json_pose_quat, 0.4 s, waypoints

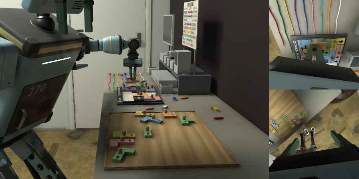R 411 -232 414, 0 0 -100, 0 -100 0, 110. L 177 748 76, -1 0 -100, 98 18 -1, 12. Base. Camera 832 -895 444, -35 90 -24, 93 36 0
{"right": {"position": [0.411, -0.232, 0.414], "rotation": [0.000, 1.000, 0.000, 0.001], "gripper": 0.110}, "left": {"position": [0.177, 0.748, 0.076], "rotation": [0.003, -0.640, -0.768, 0.001], "gripper": 0.012}, "base": [0.000, 0.000, 0.000]}

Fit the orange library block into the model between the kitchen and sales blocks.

{"right": {"rotation": [0.000, 1.000, 0.000, 0.000]}, "left": {"position": [0.177, 0.749, 0.057], "rotation": [-0.001, -0.633, -0.774, 0.004], "gripper": 0.000}}
